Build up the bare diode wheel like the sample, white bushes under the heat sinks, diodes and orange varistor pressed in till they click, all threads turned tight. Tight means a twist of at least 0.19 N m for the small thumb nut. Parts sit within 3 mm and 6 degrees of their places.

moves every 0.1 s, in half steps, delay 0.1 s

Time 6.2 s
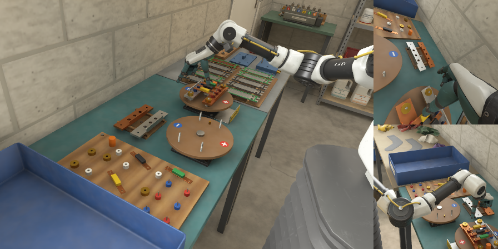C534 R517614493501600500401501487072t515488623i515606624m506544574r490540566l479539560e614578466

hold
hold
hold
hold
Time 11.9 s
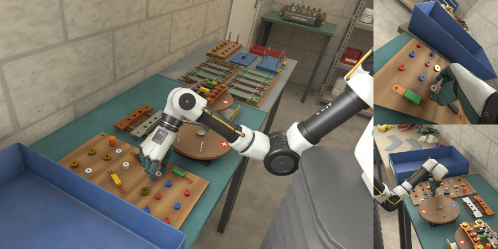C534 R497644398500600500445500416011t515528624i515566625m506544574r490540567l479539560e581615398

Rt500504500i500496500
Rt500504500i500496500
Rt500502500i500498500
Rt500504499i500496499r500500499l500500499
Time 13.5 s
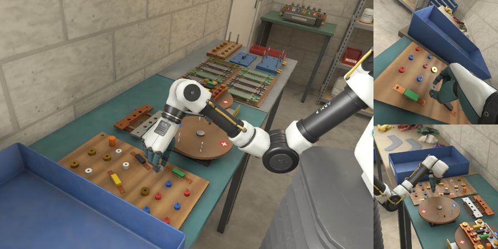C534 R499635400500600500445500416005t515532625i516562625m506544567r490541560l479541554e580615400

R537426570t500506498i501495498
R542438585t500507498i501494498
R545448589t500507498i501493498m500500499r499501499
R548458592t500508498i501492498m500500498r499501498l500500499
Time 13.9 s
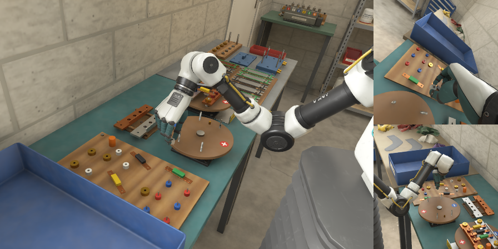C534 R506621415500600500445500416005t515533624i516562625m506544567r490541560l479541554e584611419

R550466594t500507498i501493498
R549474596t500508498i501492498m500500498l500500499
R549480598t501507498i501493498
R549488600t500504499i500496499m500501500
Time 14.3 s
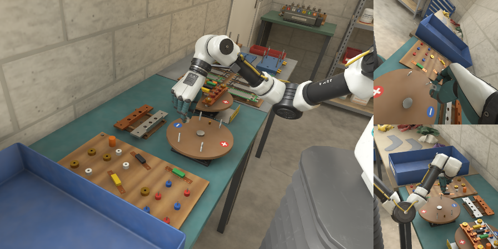C534 R516615436500600500445500416004t515533624i515561625m507544565r490542558l478541553e598599447

R549494598m500500502r500500501l501500501
R548504592
R541512579i501495499m500499502r500500502
R528520556
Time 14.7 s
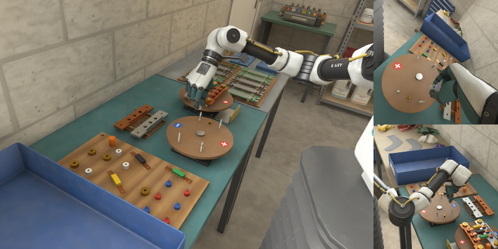C534 R527616456500600500445500416005t515533624i515562625m507544566r490542559l479541554e614579465

R514522530
R506518509
R502510500
hold
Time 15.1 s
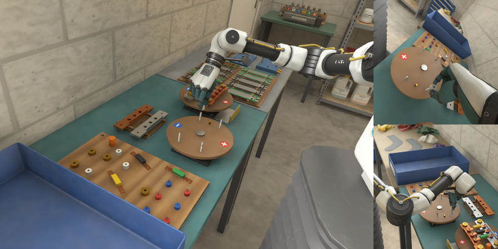C534 R530620462500600500445500416005t515533624i516562626m507543567r490542560l479541554e618573467

hold
R500498498
hold
hold
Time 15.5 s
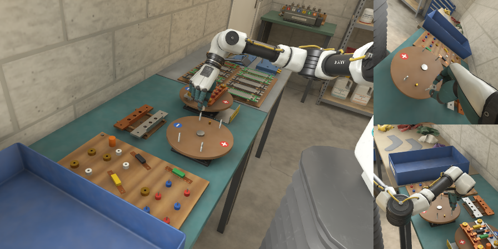C534 R529621462500600500445500416005t515533624i516562626m507543567r490542560l479541554e618574467

hold
R502496498
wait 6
R500498498
hold
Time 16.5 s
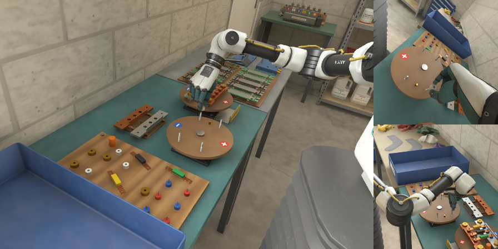C534 R530621462500600500445500416005t515533624i516562626m507543567r490542560l479541554e618574467

hold
R499496496
hold
hold
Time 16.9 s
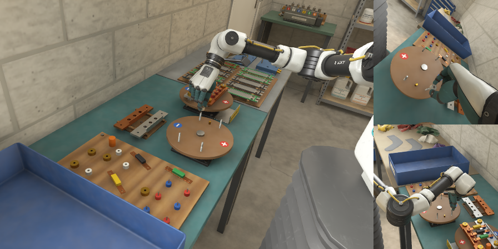C534 R529621462500600500445500416005t515533624i516562626m507543567r490542560l479541554e618574467

R499502496
R497506495
R497506496
R500504498
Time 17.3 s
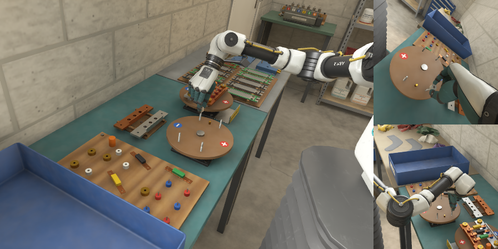C534 R529622461500600500445500416005t515533624i516562626m507543567r490542560l479541554e617576466

R502502498
R502502498
R500504498
R500508498
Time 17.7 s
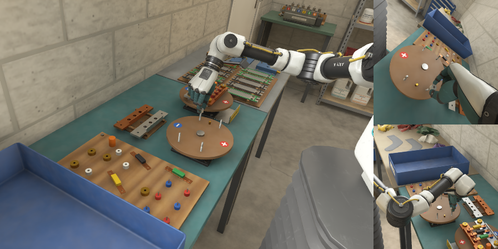C534 R529623462500600500445500416005t515533624i516562626m507543567r490542560l479541554e617577466

R499508496
R501508496
R502508498
R500508498
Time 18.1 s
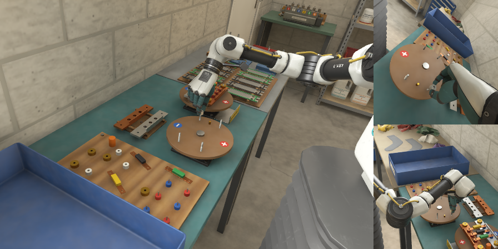C534 R529625461500600500445500416005t515532624i516562626m507543567r490542560l479541554e617578465

R500508498
R500506498
R500508498
R500508498
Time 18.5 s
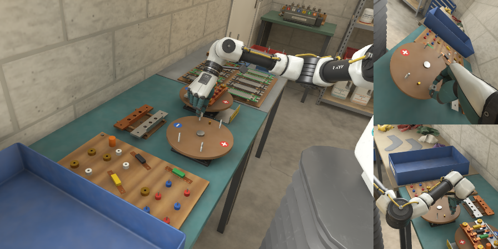C534 R529627462500600500445500416005t515532624i516561626m507543567r490542560l479541554e617580464

R500508498
R501506496
R501506496
R500508498
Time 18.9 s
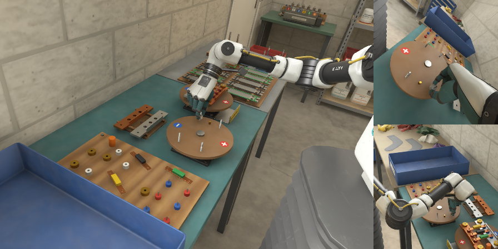C534 R529630461500600500445500416005t515532624i516561626m507543567r490542560l479541554e616582463

R500508498
R500506498
R500504498
hold
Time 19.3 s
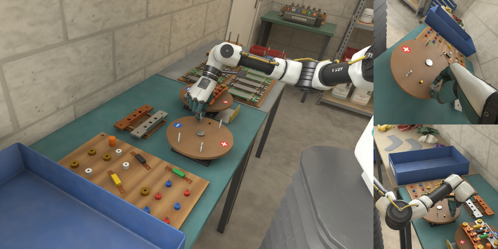C534 R529632462500600500445500416005t515532624i516561626m507543567r490542560l479541554e616583462

Rt501505499m500500501l500499501
hold
Rt501504499i500497499
R500496498t500502500i500499500l500501500
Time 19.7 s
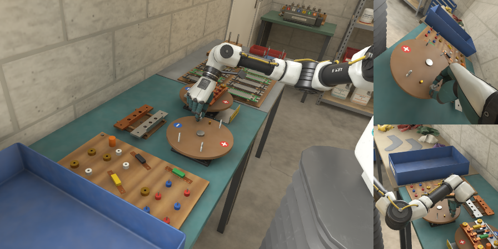C534 R529632462500600500445500416005t516532625i516561625m507543568r490542560l478540555e616584462

R502494498t499499500i500501500m500500499l500501499
R502492498t499497500i500503500
R500488498t500495500i500505500
R499478496t500495500i500505500m500500502r500500502l501499502
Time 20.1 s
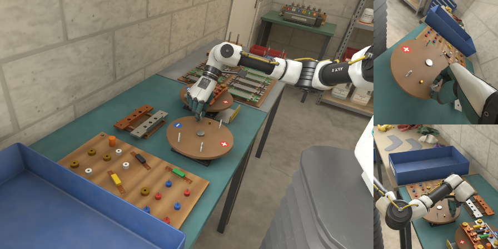C534 R529631462500600500445500416008t515530625i516563626m507543567r490542560l478541554e616583463

R499468494t500497500r500498503l501498503
R489452484500498500500i499501500r500498503l501499504
R474440471500496500500m500500502r500499503l501499502
R453450449500494500500l500500502
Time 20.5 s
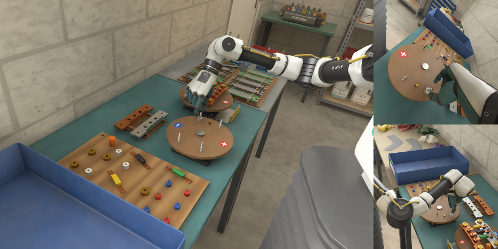C534 R527624460500600500446500416014t515526625i515568626m507543569r490540563l479539558e615580464

R435468432500492500500m499500502r500500502
R425486422500490500500m499500502l500500501
R422494420500488500500m500500502
R424498420500490500500m500500502
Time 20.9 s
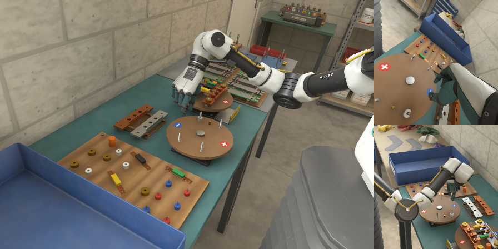C534 R513618446500600500452499412014t515526625i515568626m506543572r490540566l478539559e598593453

R424502420502490500500m500500502
R425506422502490500500m500501502
R426510421500490500500
R426516421500490500500
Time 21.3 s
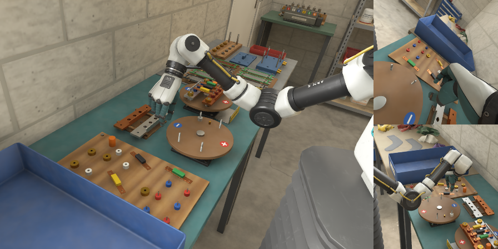C534 R497620430500600500458500409014t515526625i515568626m506543574r490540566l478539559e576600432

R429520423500490502500
R429526425500490502500
R432532428502490502500
R440542435502492502500
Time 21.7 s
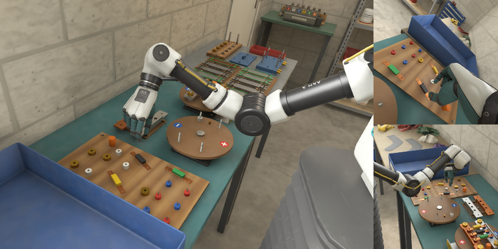C534 R481625415501600499465500406015t515526625i515568626m506544574r490540566l478539559e560596415

R452548447500494502500
R470546465500496502500
R487534484
R497522495
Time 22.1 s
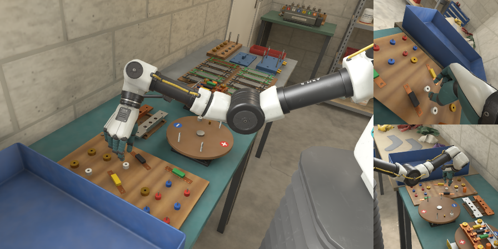C534 R472635405501600500469500405015t515526625i515568626m506544574r490540566l478539559e551588405

R502510498
hold
hold
hold
hold
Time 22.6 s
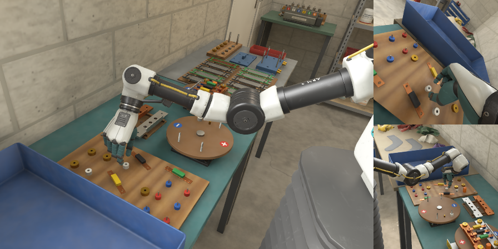C534 R472638405500600500469500405015t515526625i515568626m506544574r490540566l478539559e551588405

hold
R504496499
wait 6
R505510495
R507522493
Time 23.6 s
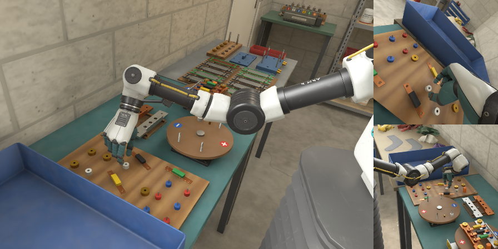C534 R472638405500600500469500405015t515526625i515568626m506544574r490540566l478539559e551588405

R507526493
R503518495
R504510497
R502506500
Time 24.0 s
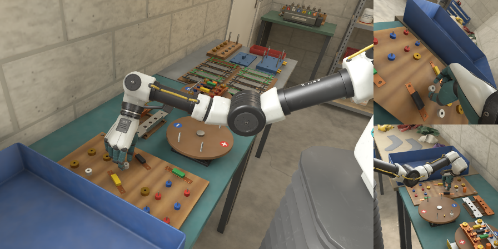C534 R473643404500600500469500405015t515526625i515568626m506544574r490540566l478539559e552589404

hold
hold
R504496497
hold
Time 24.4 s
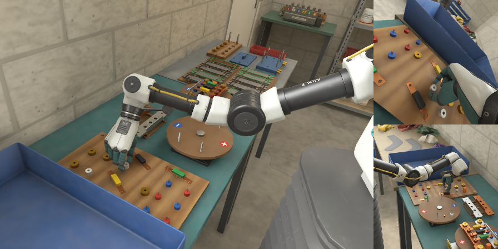C534 R473644405500600500469500405015t515526625i515568626m506544574r490540566l478539559e552589404

hold
Rt500506500i500494500
hold
Rt500506500i501493500
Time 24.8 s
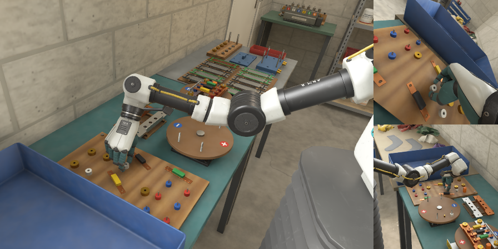C534 R473644405500600500469500405010t515529625i515565626m506544574r490540566l478539559e552589404

Rt500506500i501493500
Rt500503500i501495500
R502498498t501505498i501495498m500500499
Rt501509496i501491496m500500497r500500497l501501498
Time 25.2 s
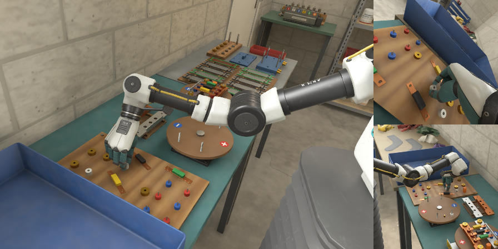C534 R473644405500600500469500405005t515532625i516561627m506544574r490540566l478539559e552589404

Rt501510497
Rt501510497i501491497m500500497r500500497l501500497
Rm500500497r500500497l501500498
Rm500500497l500500498
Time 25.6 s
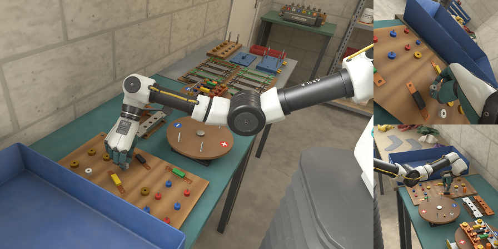C534 R473644405500600500469500405004t515533624i516560625m507544571r490540563l479539556e552589404

Rm500500497r500500497l500500498
hold
R502494498m500500497r500501497l500501498
R504484499
R509472502m500500497r500501498l500501498
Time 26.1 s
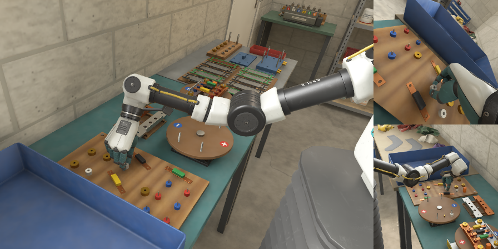C534 R473644405500600500469500405004t515533624i516560625m507544567r490540559l479540554e552589404

R524458519
R543448538m500500497r500501499l500501498
R560448555
R570456563
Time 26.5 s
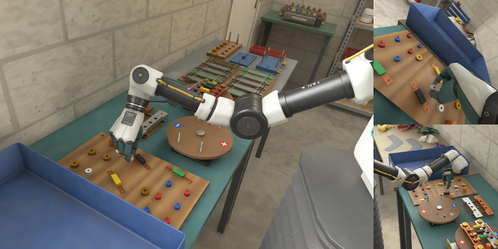C534 R477637409500600500469500405004t515533624i516560625m507544564r490541557l478541552e556594407

R575464566500498498500m500501500r500501499
R575468566
R577470566500496498500
R579472565500496500500
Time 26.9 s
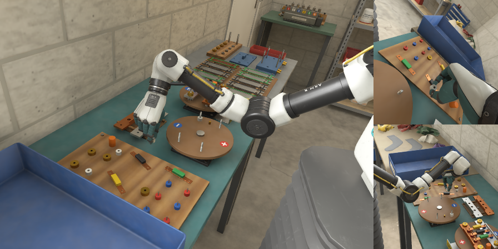C534 R492629422500600500470500405004t515533624i516560625m507545563r490542556l478542551e568600420

R579472565500496500500
R579474563498494498500
R580474563498492498500
R584474560500492500500
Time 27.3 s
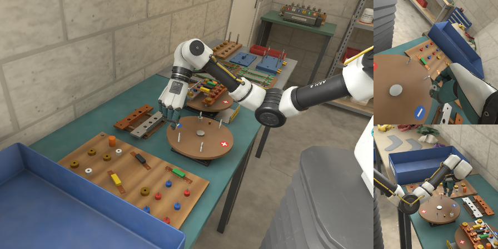C534 R508624436500600500473500404004t515533624i516560625m507545563r490542556l478542551e583600438

R586474558500490500500
R587476554500488498500
R590478549500484498500
R592478540500478500500
